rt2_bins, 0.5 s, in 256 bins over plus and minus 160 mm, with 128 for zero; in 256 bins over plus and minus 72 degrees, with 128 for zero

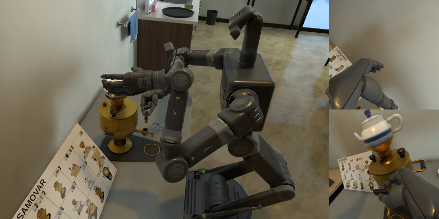R 423 79 230, 0 86 -52, 100 -1 0, 0, tips 15 37 124, 16 59 126, 7 45 63, -10 42 56, -22 42 51. L 491 244 515, 73 -64 -24, -66 -75 -1, 96, tips 15 12 123, 21 -106 124, 4 -106 125, -13 -107 122, -28 -104 102. Base. Camera 274 960 921, 6 -80 -60, -99 -12 6

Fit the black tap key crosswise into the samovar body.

0 130 132 116 128 128 126 255 128 128 128 128 128 128 128 128 128 128 128 128 128 128 128 128 128 128 128 128 128 0 128 128 128 128 128 128 128 128 128 128 128 128 128 128 128 128 128 128
